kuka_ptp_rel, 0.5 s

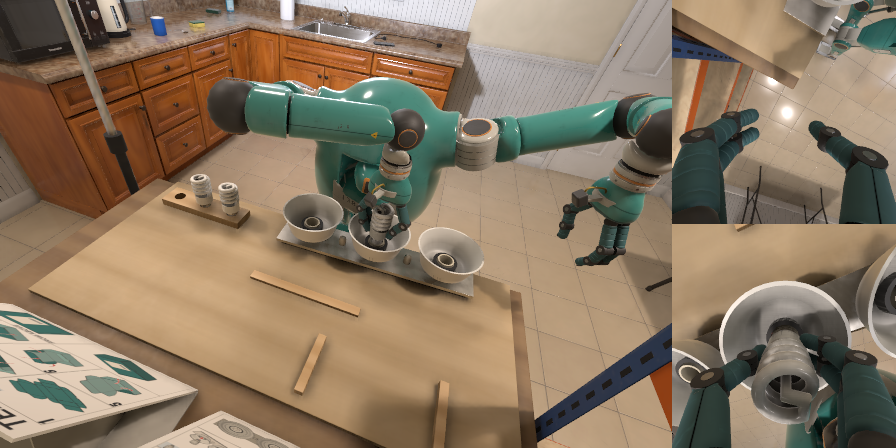R joints 128 33 -74 112 108 -87 -142, 322 60 992, 0 0 -100, -36 -93 0, 33, tips 0 -25 145, 12 24 146, -12 25 146. L joints 97 125 -57 120 -61 99 -135, 315 435 1065, -1 0 -100, -94 -34 1, 55, tips 0 36 146, 12 -36 147, -12 -36 146. Torso joints 418. Base. Camera 878 64 1462, -74 -14 -65, -26 96 9

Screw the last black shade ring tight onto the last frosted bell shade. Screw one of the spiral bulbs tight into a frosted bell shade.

R: PTP_REL {A1 5.46, A2 1.28, A3 -6.64, A4 0.13, A5 3.66, A6 6.32, A7 60.48}
R: GRIP(17.8)
L: PTP_REL {A1 -0.31, A2 -0.17, A3 -0.41, A4 0.15, A5 -0.23, A6 -0.41, A7 0.03}
L: GRIP(55.5)
SET_torso({t1 2.1})
